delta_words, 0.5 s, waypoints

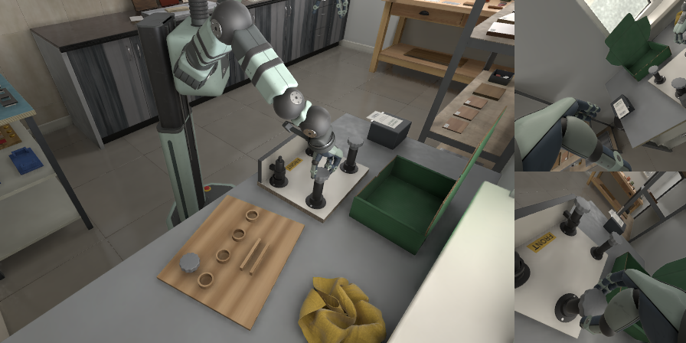R 175 536 631, -14 99 -9, 81 16 56, 42, tips 11 11 104, 20 65 105, 4 66 105, -8 34 50. L 241 247 1132, 0 100 1, -87 -1 50, 81, tips 13 10 103, 18 -89 104, 3 -89 105, -11 -90 102. Base. Camera 669, 0 65 76, 100 0 0

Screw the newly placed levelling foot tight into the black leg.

R left 1 down 1 near 1 cw 59 tipleft 1 close 14t505535490i498482496m500483495r500501498 L right 0 B500500500
